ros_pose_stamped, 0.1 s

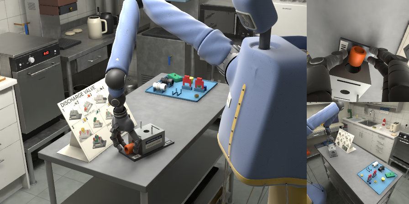R 538 -320 45, -16 -9 -98, 74 -67 -5, 56, tips 0 -40 176, 15 40 178, -15 38 178. Base. Camera 615 1387 1025, -10 -91 -40, -99 12 -2
pose: {position: {x: 0.5380, y: -0.3203, z: 0.0448}, orientation: {x: 0.908, y: 0.409, z: -0.090, w: 0.011}}
gripper: {position: 0.0563}
thumb: {thumb_x: 0.0000, thumb_y: -0.0398, thumb_z: 0.1765}
index: {index_x: 0.0152, index_y: 0.0397, index_z: 0.1782}
middle: {middle_x: -0.0152, middle_y: 0.0384, middle_z: 0.1780}
base: {forward: 0.0000, left: 0.0000, turn_left: 0.000}

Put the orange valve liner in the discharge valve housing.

pose: {position: {x: 0.5414, y: -0.3182, z: 0.0444}, orientation: {x: 0.909, y: 0.407, z: -0.089, w: 0.011}}
thumb: {thumb_x: 0.0000, thumb_y: -0.0399, thumb_z: 0.1765}
index: {index_x: 0.0152, index_y: 0.0388, index_z: 0.1783}
middle: {middle_x: -0.0152, middle_y: 0.0389, middle_z: 0.1780}
